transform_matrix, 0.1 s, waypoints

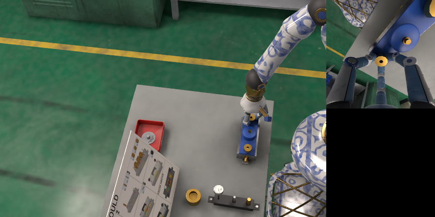R 380 -86 70, -1 0 -100, 99 17 -1, 23, tips 0 -19 146, 19 11 146, -14 10 146. Base. Camera 417 793 1558, 17 -50 -85, -98 -19 -9
matrix: -0.170 0.985 -0.009 0.380 0.985 0.170 0.003 -0.086 0.005 -0.008 -1.000 0.070; gripper: 0.023; thumb: 0.000 -0.019 0.146; index: 0.019 0.011 0.146; middle: -0.014 0.010 0.146
base: 0.000 0.000 0.000

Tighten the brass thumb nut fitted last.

matrix: 0.296 0.955 -0.014 0.377 0.955 -0.296 0.002 -0.085 -0.002 -0.013 -1.000 0.071; gripper: 0.008; thumb: 0.000 -0.006 0.141; index: 0.004 0.003 0.138; middle: -0.001 -0.004 0.137
